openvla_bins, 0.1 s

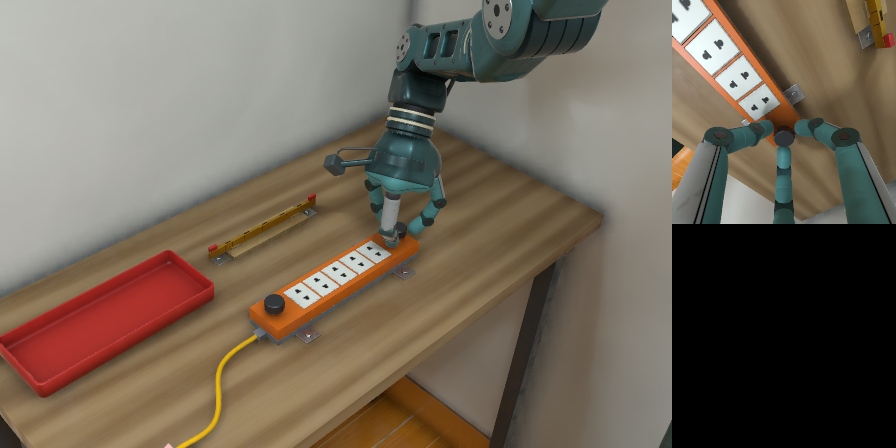R 85 3 1128, -2 73 69, 35 -64 69, 30, tips 0 -23 152, 20 12 153, -20 12 152. Base. Camera 733, 5 -79 -61

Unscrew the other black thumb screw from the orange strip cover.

128 128 128 125 165 154 53 128 128 128 128 128 128 128 128 128 128 128 128
